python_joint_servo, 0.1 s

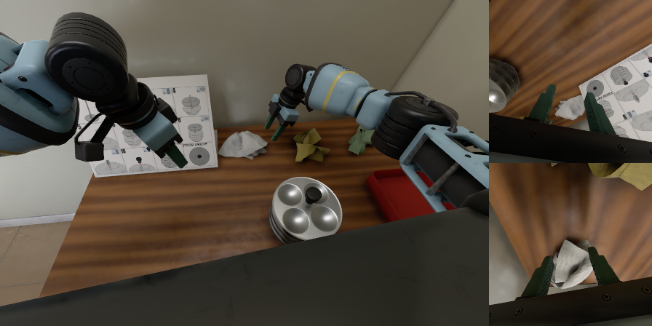R joints 96 25 -84 46 101 -76 -80, 637 -210 66, -4 34 -94, -99 -13 -1, 54. L joints 106 32 -73 115 87 -96 27, 432 82 253, 11 -14 -98, 82 57 1, 46. Torso joints 456. Base. Camera 156 -14 563, 58 -12 -80, -20 -98 0
right.servo_j([1.675, 0.428, -1.469, 0.798, 1.756, -1.326, -1.399])
right.gripper.move(0.054)
left.servo_j([1.848, 0.553, -1.274, 2.014, 1.522, -1.675, 0.478])
left.gripper.move(0.046)
torso.move(0.456)
base.move(0.000, 0.000, 0.000)

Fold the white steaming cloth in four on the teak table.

right.servo_j([1.659, 0.378, -1.468, 0.707, 1.762, -1.347, -1.529])
